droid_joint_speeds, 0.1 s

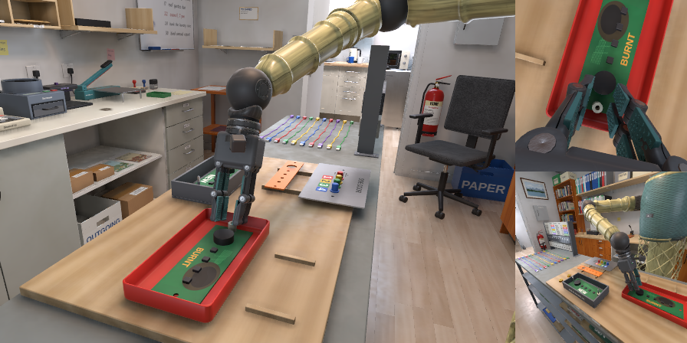R joints 88 11 68 95 99 49 -31, 637 230 66, -13 36 -93, 95 33 0, 30. Torso joints 743. Camera 235 671 367, 57 -74 -34, -78 -62 3

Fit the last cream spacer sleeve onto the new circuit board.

[-0.04, -0.01, -0.02, -0.04, -0.01, -0.02, -0.02, 0.73, 0.001]
